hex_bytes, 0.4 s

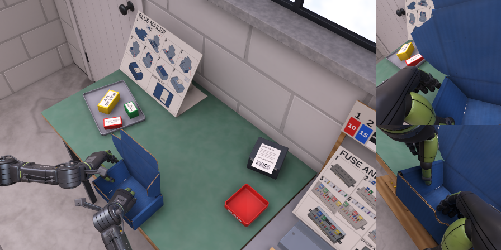R -248 1144 569, -20 97 14, 37 -6 93, 75, tips 15 2 125, 21 92 126, 4 92 125, -12 93 122, -28 94 108. L -278 1107 697, 36 93 11, -6 14 -99, 61, tips 18 -10 126, 20 -86 128, 4 -87 125, -12 -90 121, -28 -95 107. Base. Camera 2012, 0 77 64, 100 0 0

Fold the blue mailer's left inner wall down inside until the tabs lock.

7FC8008008008008003208008008008008008008008008008008008008008008007E88478747F679C7417AB7E48F880F8088057F380183A80C8018A2800800894814800800800
